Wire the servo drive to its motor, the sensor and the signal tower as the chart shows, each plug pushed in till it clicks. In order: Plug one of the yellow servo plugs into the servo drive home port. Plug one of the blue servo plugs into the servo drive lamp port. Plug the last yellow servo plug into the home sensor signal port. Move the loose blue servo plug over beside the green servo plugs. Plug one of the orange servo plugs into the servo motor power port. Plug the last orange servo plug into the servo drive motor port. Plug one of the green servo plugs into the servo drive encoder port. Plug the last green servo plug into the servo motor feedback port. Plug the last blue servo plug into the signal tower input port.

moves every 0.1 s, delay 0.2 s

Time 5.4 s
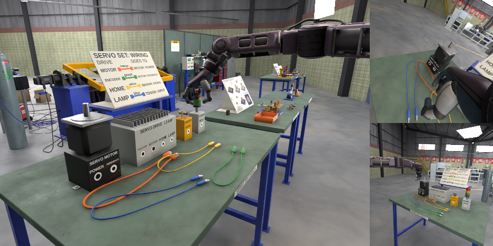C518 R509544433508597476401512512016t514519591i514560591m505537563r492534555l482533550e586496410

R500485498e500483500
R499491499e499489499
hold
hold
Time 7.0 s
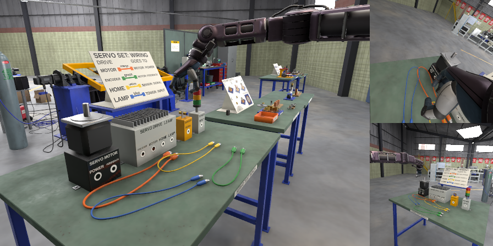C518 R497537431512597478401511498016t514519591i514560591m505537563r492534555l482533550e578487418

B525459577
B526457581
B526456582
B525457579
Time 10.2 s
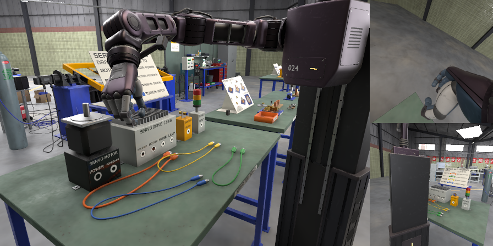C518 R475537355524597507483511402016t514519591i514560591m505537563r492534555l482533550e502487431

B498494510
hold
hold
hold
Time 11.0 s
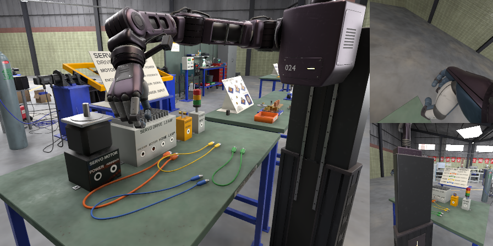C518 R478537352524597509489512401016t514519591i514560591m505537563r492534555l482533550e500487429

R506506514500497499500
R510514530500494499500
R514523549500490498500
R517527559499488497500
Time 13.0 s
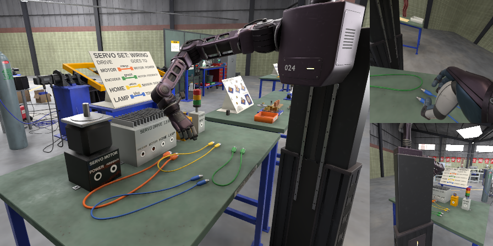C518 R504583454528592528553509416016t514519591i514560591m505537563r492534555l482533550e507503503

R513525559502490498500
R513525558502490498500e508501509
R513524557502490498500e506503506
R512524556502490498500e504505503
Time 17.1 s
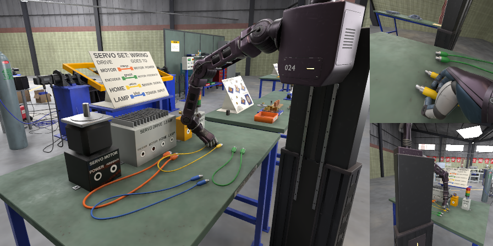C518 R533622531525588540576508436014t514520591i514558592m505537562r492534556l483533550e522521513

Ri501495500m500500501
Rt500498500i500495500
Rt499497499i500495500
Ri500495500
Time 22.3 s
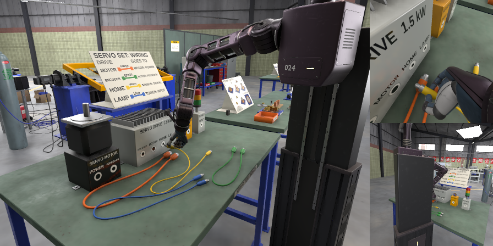C518 R481608488442579482546550574005t515525591i515548592m505538553r491536547l482536543e514508510

hold
R497501498498500500500
R491504497495499500500
R485507495491498499500
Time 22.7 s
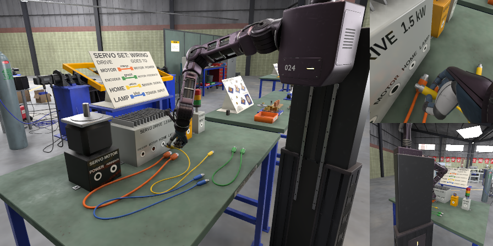C518 R481608488442579482546551573005t515525591i515548592m505538553r491536547l482536543e514508510

R479510493488497499500
R479509495489498500500
R483505499493499500500
R490501502497499500500
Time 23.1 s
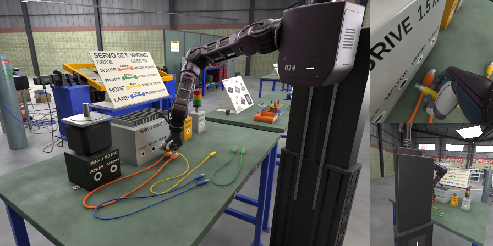C518 R474611486443576470544560567005t514525591i515548592m505538553r491536547l482536543e513510509

hold
hold
hold
hold
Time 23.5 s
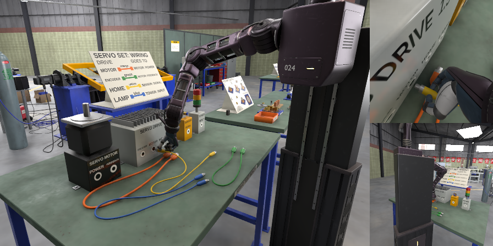C518 R471612486443575467544561566005t514525591i515548592m505538553r491536547l482536543e513510509

hold
hold
hold
hold
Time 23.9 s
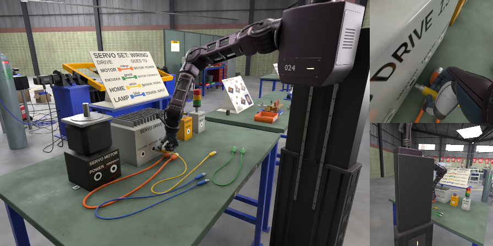C518 R471612487443575467544561566005t514525591i515548592m505538553r491536547l482536543e513510509

R500499499500501500500
R500499499500504501500
R498499499500507501500
R497499500
R494499502500503500500
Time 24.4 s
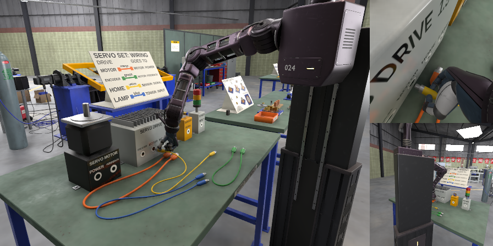C518 R471612487442575468545562565005t514525591i515548592m505538553r491536547l482536543e513510509

R494499503
R495499503
hold
hold
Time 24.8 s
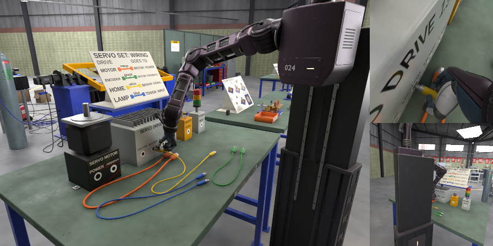C518 R468612488440575471548562562005t514525591i515548592m505538553r491536547l482536543e513510508

hold
hold
hold
hold
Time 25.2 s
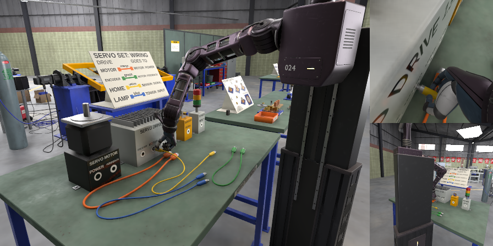C518 R468611488440575471548562562005t514526591i515548592m505538553r491536547l482536543e513510508

hold
hold
hold
hold
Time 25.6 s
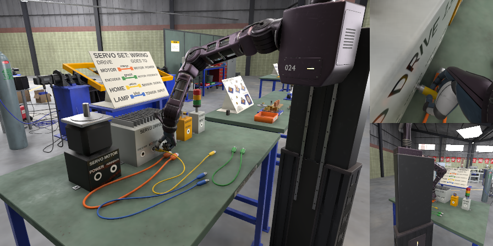C518 R468611488440575471548562562005t514526591i515548592m505538553r491536547l482536543e513510508

hold
R497499500501501500500t502517491i504481486
R495498501501502500500t502520488i505479483
R494498502500503501500t503520488
R493498502
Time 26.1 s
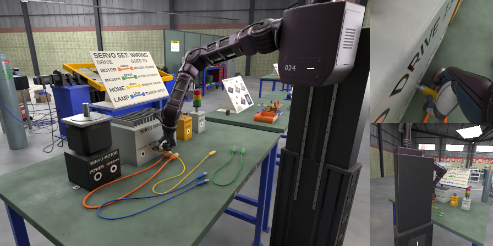C518 R468611488440575472549561562005t514526591i515548592m505538553r491536547l482536543e513510508

R492498503500502500500
R491498503500502500500
R490498504
R490499505501501501500
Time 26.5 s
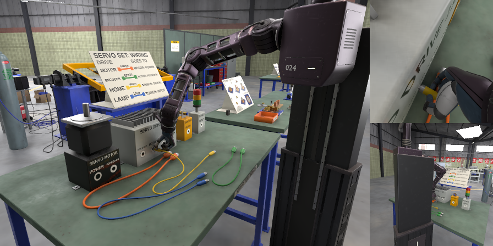C518 R466611488440575474551562560004t513526590i515548593m505538553r491536547l482536543e512511507

hold
R494499503
hold
hold
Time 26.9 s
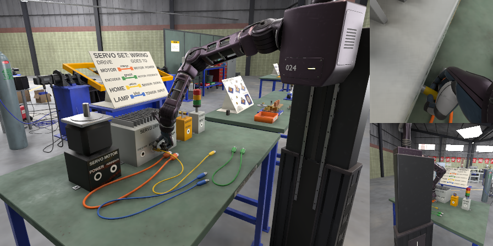C518 R465611489439575475551562560004t513527590i515549593m505538553r491536547l482536543e512511507

R497499501500499500500
R500499500500497500500
R503500499500496500500
R506500499500496501500
R505500498
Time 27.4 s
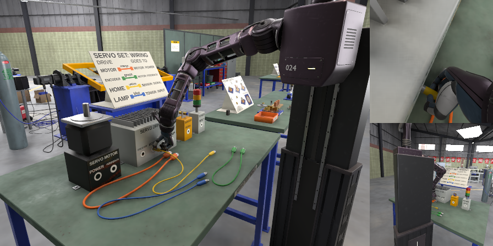C518 R465611489440575474550562561004t513527590i515548593m505538553r491536547l482536543e512511507

Ri505478481
R501499499
R499499501t502515492i504482487
Rt501506498i501493497
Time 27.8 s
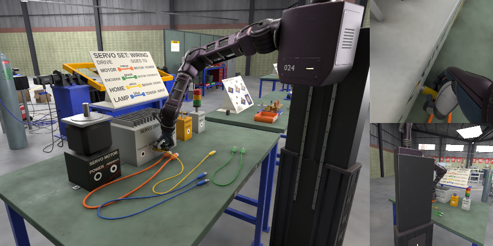C518 R466611489440575472548562562004t514526591i516548593m505538553r491536547l482536543e513510508

Rt500499500i500501500
Rt500496500i500503500
Rt500494501i500505500
Rt500489500i499512498m500499504r500499503l500498502
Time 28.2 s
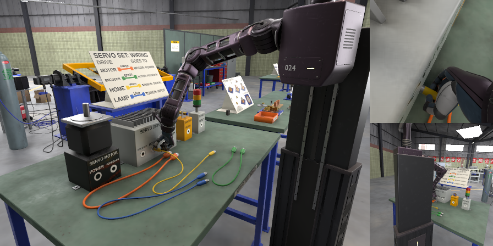C518 R466611489440575471548562562005t514526591i515549593m505538553r491536547l482536543e513510508

R501500499t500494500m500500505l501497503
Rt500499499i499506499m500500505r500498506l500499503
Rm500500505r500499503l500500502
Rm500499504l500500502
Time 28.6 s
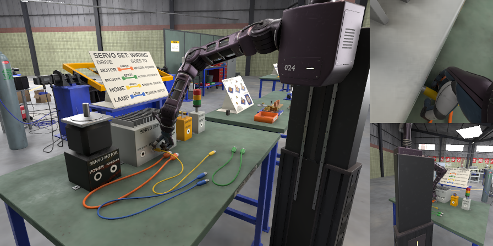C518 R466611490440575471548562562019t514516591i515559592m505537556r492535549l482534544e513510508

Rm500499503r500500502l500500503
hold
Rm500500501
Rr500500502
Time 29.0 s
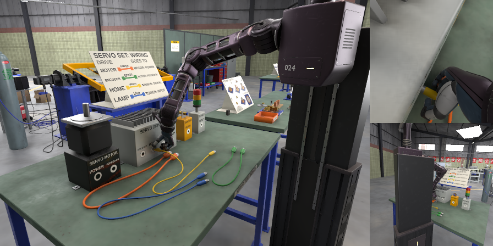C518 R466611490440575471548562562017t514518590i514560592m505537561r492534552l482533547e513510508

R502496498l501500501
R504489497
R508482495
R513476491l500499501
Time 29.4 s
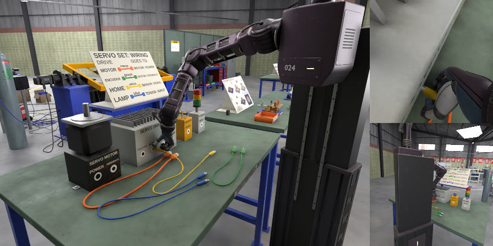C518 R466610489440575472548562562017t514519590i514560592m505537562r492534555l482534549e513509509

R518476488r500499500
R519480487
R516488489
R508494493
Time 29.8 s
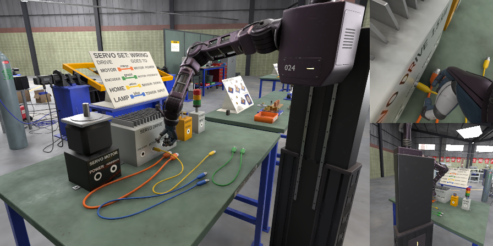C518 R471602486440575472548562562017t514519590i514560592m505537562r492534555l482533550e515505512

hold
hold
R501500499
hold
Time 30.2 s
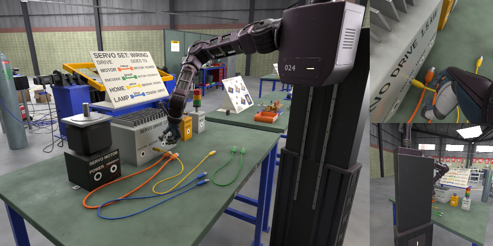C518 R474600484440575471548562562017t514519590i514560592m505537562r492533555l482533550e516503514

hold
hold
R494504503502501501500
R488508506503501503500
R482513509504502505500
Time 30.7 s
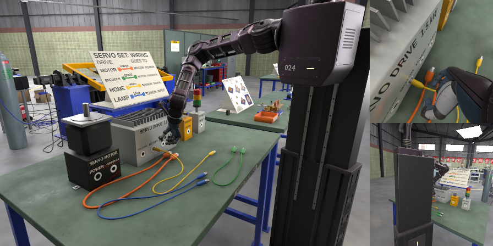C518 R473600484440575472548562562017t514519590i514560592m505537562r492533555l482533550e516504514

R482517509504502506500
R486519507503502505500
R492518504502501503500
R497514502
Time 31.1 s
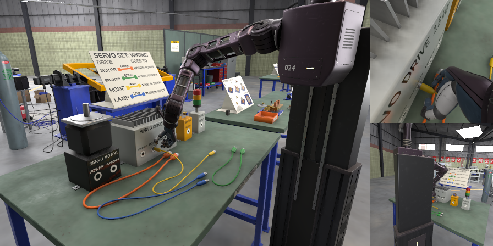C518 R466607488434572477545562564017t514519590i514560592m505537562r492533555l482533550e513509509

R499510501
R500505500
hold
R501500499
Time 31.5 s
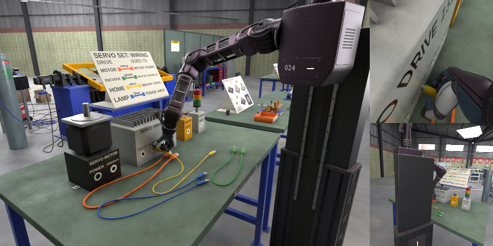C518 R465611489434571478545562565017t514519590i514560592m505536562r492533555l482533550e512512507

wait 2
Rt501505500i501495500
hold
Ri500495500
Ri500495500
Rt500501500i500495500
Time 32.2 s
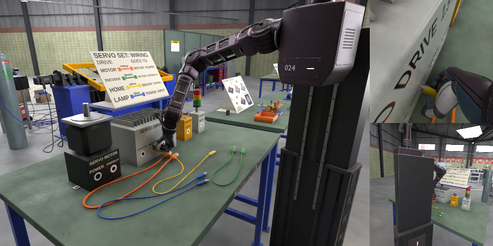C518 R465611489434571478545562565011t514522591i515556592m505536562r492533555l482533550e512512507

Rt500498500i501495500
Ri500499500
Rt500503499i501496498m500500499r500500499l500500499
Rt501509496i502491494m500500497r500500498l501500498
Rt501515493i503486491r500500497
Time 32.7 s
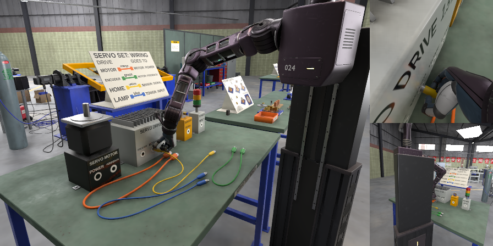C518 R465611489434571478545562565009t514523590i515552592m505536562r492533555l482533550e512512507

Rm500500497l501501498
Rt501513494i502486492m500500497r500500498l501500498
R501499498i503486492r500500498
R502499498m500500497r500500498l500500498
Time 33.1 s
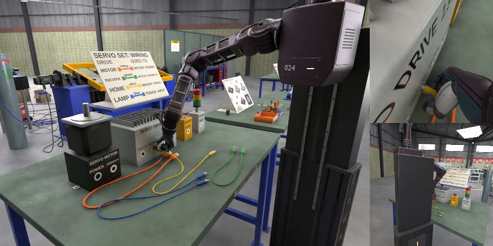C518 R465611489434571478545562565004t515527589i515550591m506537559r492533553l482533548e512512507

R502499497i502485491r500500498l500500498
R504499496
R505500496m500500498r500500498l500500498
R506500495
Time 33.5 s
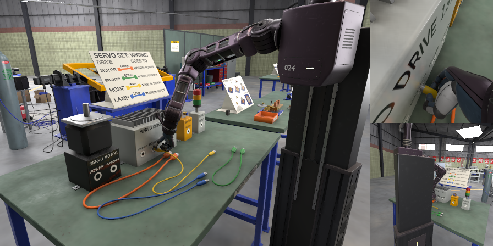C518 R465611489433571478545562565004t515527589i515550591m506537556r492533551l482533546e513512507

R506499495
R507499494t500513493m500501499r500501499l500501499
R507499495
hold
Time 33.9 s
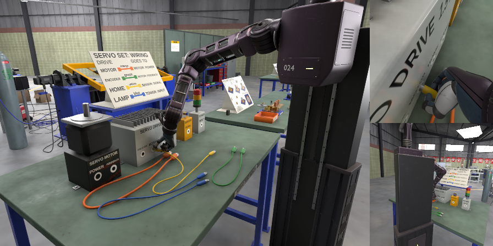C518 R466611489433571478545562565004t517527590i515550591m506537554r492533549l482533544e513512507

hold
R505499496r500501499l500501499
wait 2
R505499496500499500500t499518489i504482488r499501499
R505500497500498500500t499519488i504481486
R506500496t499521487i505479486
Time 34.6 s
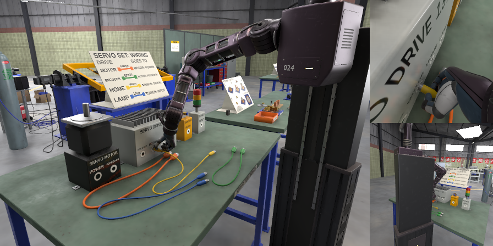C518 R467611488433571478545562565004t517527590i515549591m506538553r492535547l482535543e513512507

R507500495i504479485r500501500
R508499495500499500500
R509499494t499522486i505479484
R509499494
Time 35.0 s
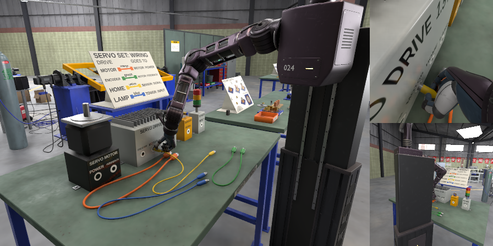C518 R467612488434571477544562566004t517527591i515549592m506538553r491536547l482535543e513512507

R509500494500499500500
R507499496500499500500
R504500499
R501500500
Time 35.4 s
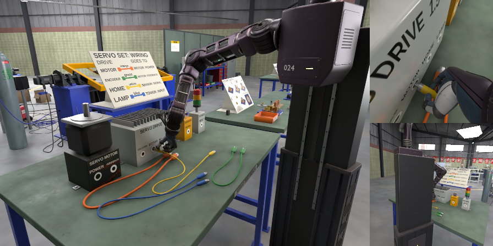C518 R469612486434571476543562566004t516527591i515549592m506538553r491536547l482535543e513512508

hold
hold
hold
R507499497
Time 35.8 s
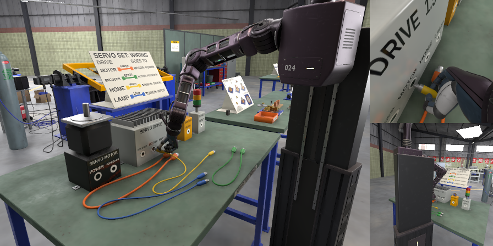C518 R470612486434571476543562566004t515527591i515549593m506538553r491536547l482535543e513512508

R513499498t501519487i505480485
R520499509499501498500t500518488i504481486
R523498522498501496500t500518489i504482487
R525498532497502495500t500517490
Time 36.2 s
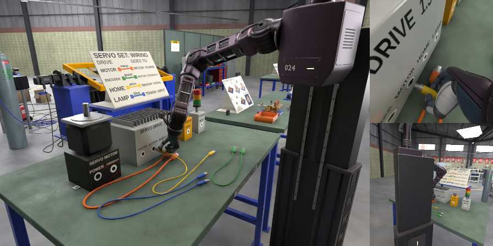C518 R472612485434571476543562566004t515527591i515549593m506538553r491536547l482535543e513512508

R522498534497502496500i504483487
R512498526498501497500
R501499515i504483488
R496499506t501516491
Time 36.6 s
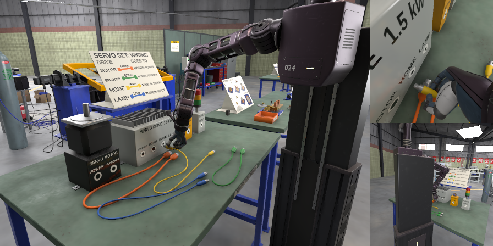C518 R481611496437574475547562563004t514527591i515549593m506538553r491536547l482535543e518507515

hold
hold
hold
hold
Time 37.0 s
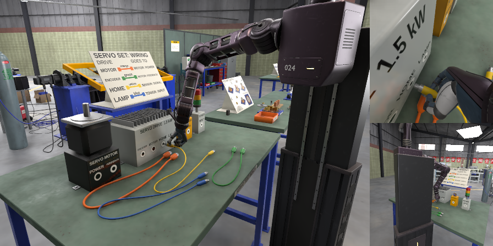C518 R481611500439575474548561562004t514527591i515549593m506538553r491536547l482535543e519506516

hold
hold
R499500500499502499500
R498500500498503499500
R496500502498502499500
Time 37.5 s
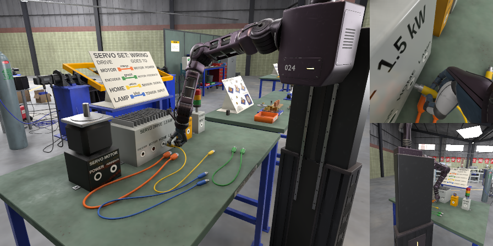C518 R481611500439575474548561562004t514527591i515549593m506538553r491536547l482535543e519506516

R495500502
R495499503
R497499502
R498499501
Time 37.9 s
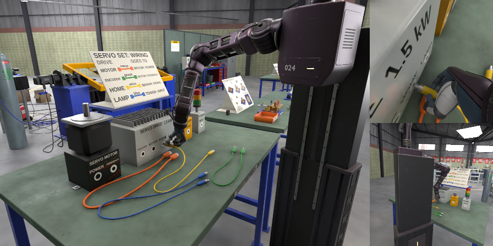C518 R479611501439575474551562560004t514527591i515549593m506538553r491536547l482535543e518506516

hold
hold
hold
hold
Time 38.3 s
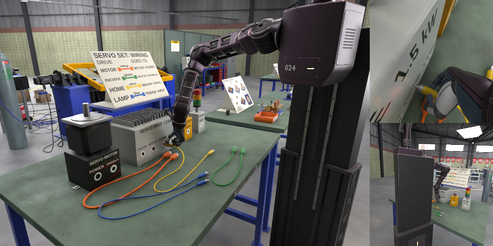C518 R478611502439575474551562560004t514527591i515549593m506538553r491536547l482535543e518506516

hold
hold
hold
hold
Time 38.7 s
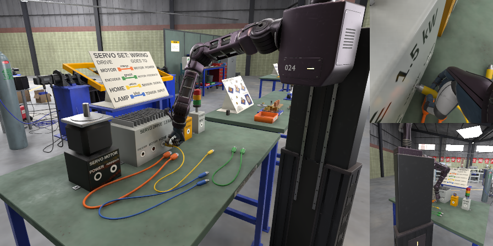C518 R478611502439575474551562560004t513527591i515549592m506538553r491536547l482535543e518506516

hold
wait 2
R498499500500501500500t503520488i505480484
R496499501500502500500t503521487i505479483
R494499501500503500500t504521487
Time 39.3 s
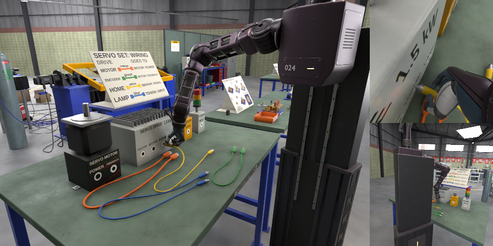C518 R478611502439575474551562560004t513527591i515549592m506538553r491536547l482535543e518506516

R493499502
R493499502501502500500
R492498503501502500500
R491498504
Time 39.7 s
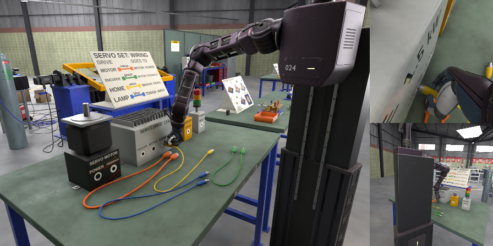C518 R477611502438575476553562558004t513527590i515549592m506538553r491536547l482535543e518506515

R490498505500501501500
R491499504500501501500
R492499503
hold
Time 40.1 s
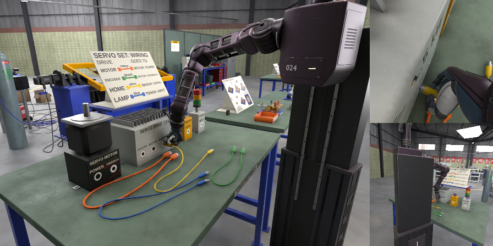C518 R476611503438575477554562557003t511528590i515550593m506538553r491536547l482535543e518506515

hold
hold
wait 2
R498499500500498500500
R501499499500497500500
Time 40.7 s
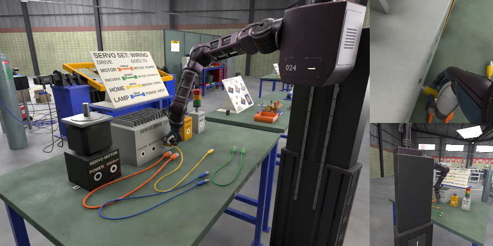C518 R475611503438575477554562557003t511528590i515550593m506538553r491536547l482535543e518506515

R504500498500496500500
R506500498501496501500
hold
R504500498500499500500
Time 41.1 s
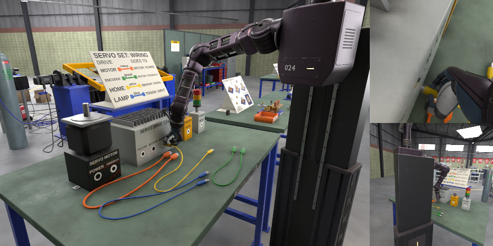C518 R476611503439575475551562559003t513528590i515549592m506538553r491536547l482535543e518506515

R502499499
R500499500t503517491i503483489
Rt501506497i501494497
Rt500499500i500501500
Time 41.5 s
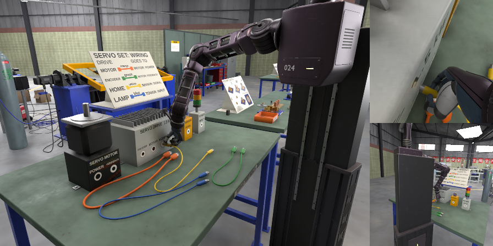C518 R476611503439575474551562560003t513528590i515549593m506538553r491536547l482535543e518506516

R500500500t500496500i499503500
R500500500t500494501i499505500
Rt501490501i499511499m500499504r500498502l500499503
Rt501493501i499509499m500500505r500499503
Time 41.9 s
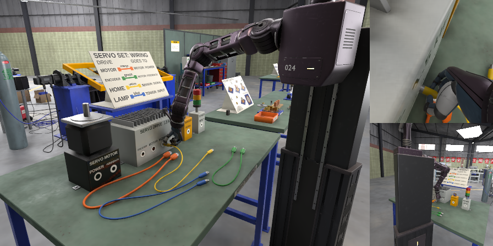C518 R476611503439575474551562560007t513525590i515552593m506538553r491536547l482535543e518506515

Rt501498499i499505499m500500505r500498506l501498505
Rm500500505r500500504l500499502
Rm500499504r500500502
Rr500500502l500500501
